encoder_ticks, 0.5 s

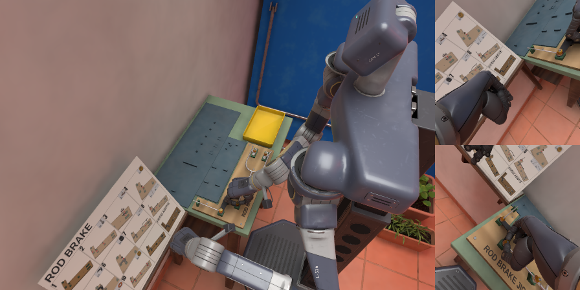R joints -10 8 -65 102 -25 -84 57, 289 108 27, 3 1 -100, 95 30 3, 0, tips 17 35 106, 19 55 108, 6 45 70, -10 42 62, -21 40 56. L joints -66 -50 76 111 66 -60 -29, 362 338 66, -1 0 -100, -90 43 1, 0, tips 21 -44 80, 18 -47 124, 6 -44 74, -10 -40 66, -22 -39 60. Torso joints 657. Base. Camera 138 635 1005, 26 -59 -76, -92 -39 0
1932,2145,1306,3204,1765,1089,2694,0,17,35,106,19,55,108,6,45,70,-10,42,62,-21,40,56,1297,1475,2918,3307,2794,1361,1714,0,21,-44,80,18,-47,124,6,-44,74,-10,-40,66,-22,-39,60,657,0,0,2048

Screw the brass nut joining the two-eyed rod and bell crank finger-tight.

1931,2146,1306,3205,1765,1088,2695,4,11,33,106,24,58,108,6,45,69,-10,41,61,-21,40,56,1297,1475,2918,3307,2794,1361,1714,0,21,-44,80,18,-48,125,6,-44,74,-10,-40,66,-22,-39,60,658,0,0,2048
